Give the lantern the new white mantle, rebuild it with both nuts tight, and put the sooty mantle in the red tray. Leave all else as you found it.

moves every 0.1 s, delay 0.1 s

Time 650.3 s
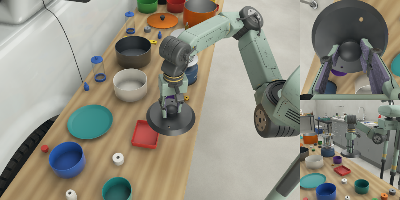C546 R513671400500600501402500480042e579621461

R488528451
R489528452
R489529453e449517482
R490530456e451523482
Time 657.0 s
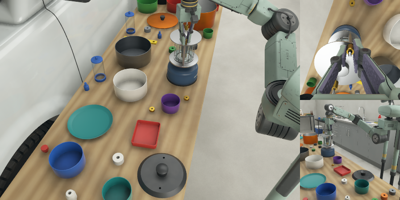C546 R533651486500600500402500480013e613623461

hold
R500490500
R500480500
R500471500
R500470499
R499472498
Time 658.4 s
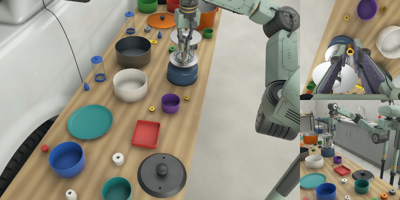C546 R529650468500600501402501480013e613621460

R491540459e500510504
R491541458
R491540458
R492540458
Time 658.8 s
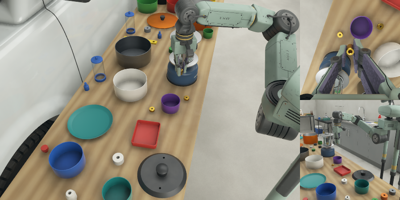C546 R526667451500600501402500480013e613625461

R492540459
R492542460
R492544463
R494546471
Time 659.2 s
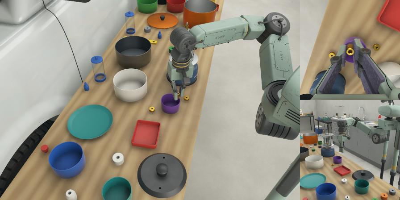C546 R523684434500600501402501480013e607628464

R495548479
R497542489
R499533496
R500520499
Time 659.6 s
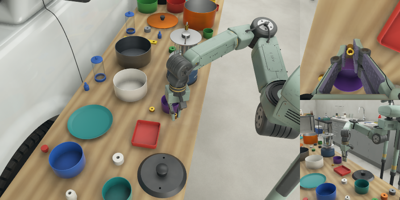C546 R521703424501600500402501480013e600635466

R500509500500500501516
R500503500
hold
hold
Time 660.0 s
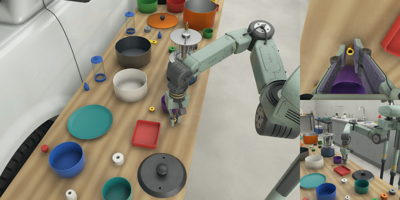C546 R521709424500600500402500480017e600638467

hold
hold
hold
hold
R500489500
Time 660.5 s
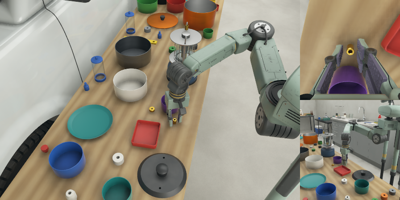C546 R521709424499600500402500480029e600638467

R500477501
R501464504
R503457509
R506452521
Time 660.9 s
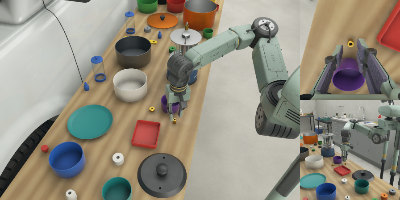C546 R521698425499600500402499480029e601634466

R509455532
R510457539
R511458541
R511458543500500499500
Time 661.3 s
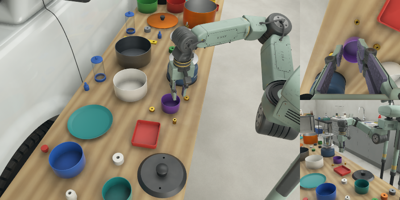C546 R524680438499600500402499480029e610629463

R511459543
R509460543
R508459544
R508459543
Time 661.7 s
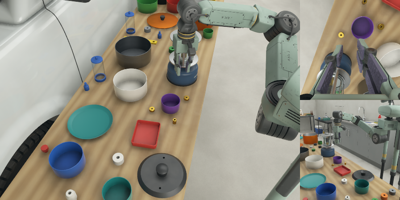C546 R528662456500600499402499480029e615625461

R507461543
R507462545e492485496
R507466547e489485496
R508475552
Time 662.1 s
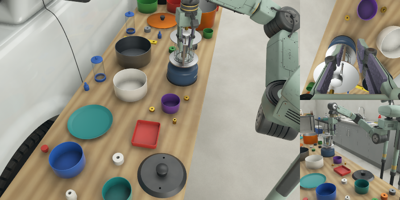C546 R531646474500600499402500480029e614620459

R508485556
R509494560
R509499559
R508502556
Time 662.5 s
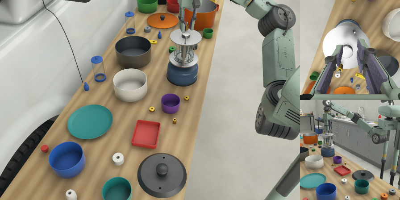C546 R535640496500600499402499480029e608618460

R507502549
R505504537
R503505524
R501504512
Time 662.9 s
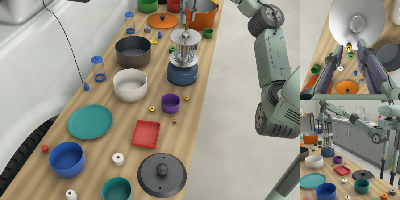C546 R537641514500600499402499480029e599619461

hold
hold
hold
R499515500
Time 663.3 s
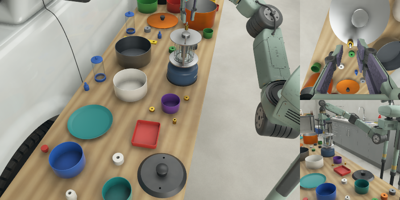C546 R537641516500600500402500480029e598619461

R499528500
R500528500
R500514500
R500504500
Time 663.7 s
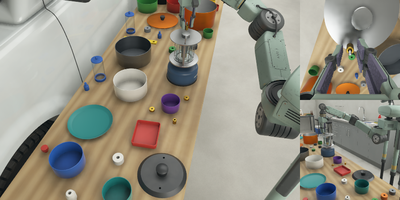C546 R537650516500600500402500480029e601623463

hold
R500501500500500500481
hold
R500500500
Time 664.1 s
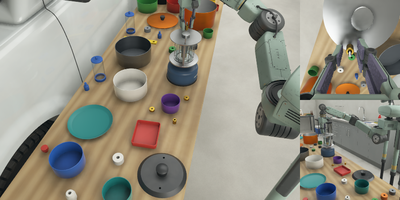C546 R537651516500600500402500480028e602624463

hold
hold
hold
hold
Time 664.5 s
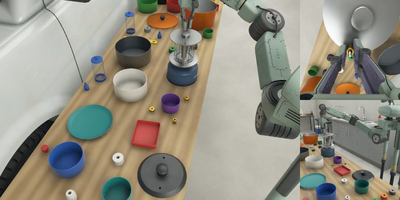C546 R537651516500600500402500480013e602624463

R500500500500500500496
hold
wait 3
R500491500
R500480500
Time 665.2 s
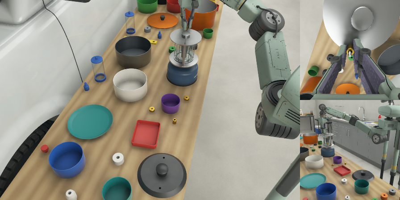C546 R537651516500600500402500480013e602624463

R500471499
R499468499
R499471498e486479492
R496477495e489480491
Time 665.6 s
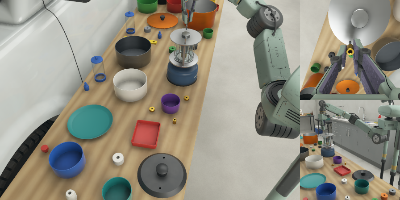C546 R537641516500600500402500480013e598619461

R489490485e498487494
R480505475
R473517465
R467522459
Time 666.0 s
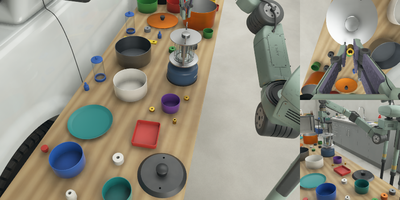C546 R533636510500600501402500480013e596614458

R465524456
R465525456
R466526456
R467527457
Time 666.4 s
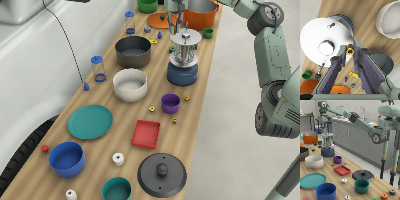C546 R520646493500600501402501480013e597617460

R467528458
R467530459
R468531459
R468531459
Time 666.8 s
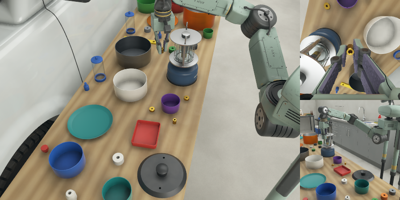C546 R506657475500600501402501480013e592620462

R469531460
R469532461e475507500
R471537463
R473540466
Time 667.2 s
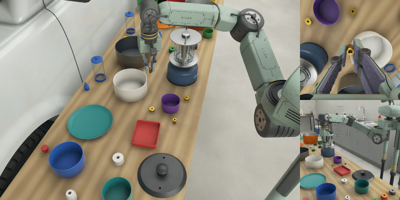C546 R495669460500600500402501480013e582624462

R476546470
R479549472
R482549476
R484548479
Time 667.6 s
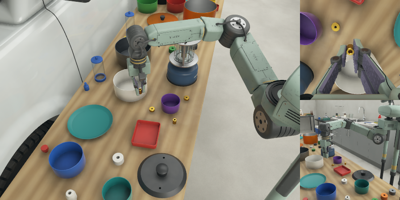C546 R483689446501600500402501480013e572630462

R489542486
R495533493
R499520499
R500510500500500500516
